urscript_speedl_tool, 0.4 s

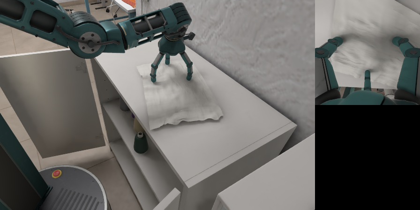R 52 472 706, 0 100 0, 10 0 -100, 131, tips 0 -74 152, 64 37 152, -65 37 152. Camera 1287, 1 67 74, 100 -1 0

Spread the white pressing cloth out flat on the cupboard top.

speedl(in_tool([-0.010, -0.062, -0.001, -0.01, 0.00, 0.00]), a=5)
rq_move(5)
set_thumb([0.000, -0.015, -0.001])
set_index([0.015, 0.012, -0.001])
set_middle([-0.015, 0.009, -0.001])
